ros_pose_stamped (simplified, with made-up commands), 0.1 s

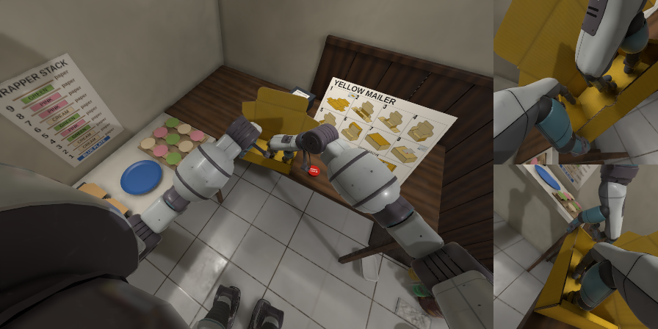R 629 59 826, 25 0 -97, 17 98 5, 29, tips 21 33 154, 30 84 156, 6 81 154. L 609 203 852, 3 28 -96, -100 8 -1, 55, tips 24 -9 154, 29 -117 153, 7 -50 80. Base. Camera 108 23 1522, 51 18 -84, 34 -94 0
right_pose: {position: {x: 0.6293, y: 0.0586, z: 0.8257}, orientation: {x: 0.087, y: 0.988, z: 0.012, w: 0.124}}
right_gripper: {position: 0.0287}
right_thumb: {thumb_x: 0.0214, thumb_y: 0.0333, thumb_z: 0.1537}
right_index: {index_x: 0.0298, index_y: 0.0838, index_z: 0.1559}
right_middle: {middle_x: 0.0060, middle_y: 0.0809, middle_z: 0.1541}
left_pose: {position: {x: 0.6093, y: 0.2034, z: 0.8519}, orientation: {x: -0.670, y: 0.728, z: 0.093, w: 0.107}}
left_gripper: {position: 0.0549}
left_thumb: {thumb_x: 0.0238, thumb_y: -0.0086, thumb_z: 0.1536}
left_index: {index_x: 0.0290, index_y: -0.1174, index_z: 0.1533}
left_middle: {middle_x: 0.0075, middle_y: -0.0503, middle_z: 0.0800}
base: {forward: 0.0000, left: 0.0000, turn_left: 0.000}

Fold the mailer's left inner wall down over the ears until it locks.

right_pose: {position: {x: 0.6300, y: 0.0534, z: 0.8047}, orientation: {x: 0.087, y: 0.989, z: -0.005, w: 0.122}}
right_gripper: {position: 0.0288}
right_thumb: {thumb_x: 0.0219, thumb_y: 0.0322, thumb_z: 0.1537}
right_index: {index_x: 0.0310, index_y: 0.0834, index_z: 0.1559}
right_middle: {middle_x: 0.0060, middle_y: 0.0810, middle_z: 0.1541}
left_pose: {position: {x: 0.6075, y: 0.1954, z: 0.8429}, orientation: {x: -0.683, y: 0.717, z: 0.097, w: 0.102}}
left_gripper: {position: 0.0551}
left_thumb: {thumb_x: 0.0236, thumb_y: -0.0079, thumb_z: 0.1534}
left_index: {index_x: 0.0350, index_y: -0.1154, index_z: 0.1543}
left_middle: {middle_x: 0.0075, middle_y: -0.0504, middle_z: 0.0800}
base: {forward: 0.0000, left: -0.0001, turn_left: 0.000}
